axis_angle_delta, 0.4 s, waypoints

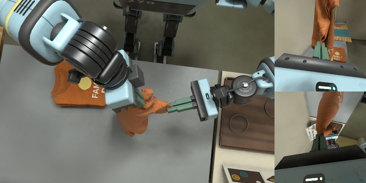R 459 -17 1394, 27 43 -86, -89 -22 -39, 3. L 455 79 1216, 35 -93 -12, -91 -30 -29, 3. Base. Camera 509 -16 2002, -11 -1 -99, -12 99 0

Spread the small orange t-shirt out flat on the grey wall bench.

right position: -0.1 -1.8 -1.6; rotation: 0.62 0.41 -0.67 2.9; gripper: 0.1
left position: 0.0 2.9 3.2; rotation: 0.99 0.12 -0.08 12.3; gripper: 0.0
base: 0.0 0.0 0.0
